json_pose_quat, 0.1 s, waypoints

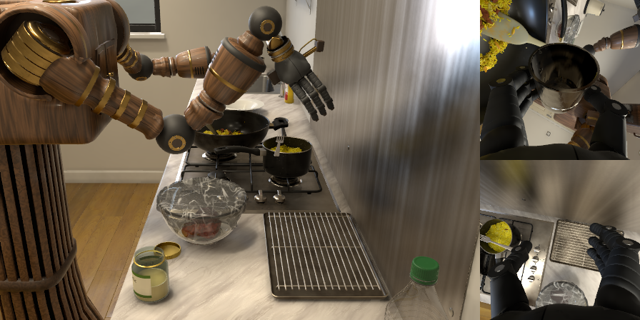R 684 -113 337, 53 15 -84, 26 -97 -1, 93, tips 0 -56 145, 23 54 147, 0 55 147, -23 55 146. L 430 401 240, -17 -92 -34, 17 -37 91, 63, tips 0 42 145, 23 -36 147, 0 -39 146, -23 -38 147. Camera 496 -1295 647, 1 93 -36, 100 -1 1
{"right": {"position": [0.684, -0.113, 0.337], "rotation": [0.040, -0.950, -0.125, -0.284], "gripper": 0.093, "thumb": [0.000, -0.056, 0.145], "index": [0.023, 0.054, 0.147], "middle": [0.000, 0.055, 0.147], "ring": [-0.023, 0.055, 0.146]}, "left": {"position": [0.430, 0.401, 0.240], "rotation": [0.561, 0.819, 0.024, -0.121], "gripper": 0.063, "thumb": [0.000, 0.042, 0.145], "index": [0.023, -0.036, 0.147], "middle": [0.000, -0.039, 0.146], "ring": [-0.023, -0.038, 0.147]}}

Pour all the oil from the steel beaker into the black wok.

{"right": {"rotation": [0.037, -0.951, -0.121, -0.282], "gripper": 0.094, "thumb": [0.000, -0.057, 0.145], "index": [0.023, 0.055, 0.147]}, "left": {"position": [0.439, 0.386, 0.243], "rotation": [0.522, 0.845, -0.113, -0.022], "gripper": 0.048, "thumb": [0.000, 0.008, 0.135], "index": [0.023, -0.016, 0.143], "middle": [0.000, -0.017, 0.143], "ring": [-0.023, -0.016, 0.143]}}
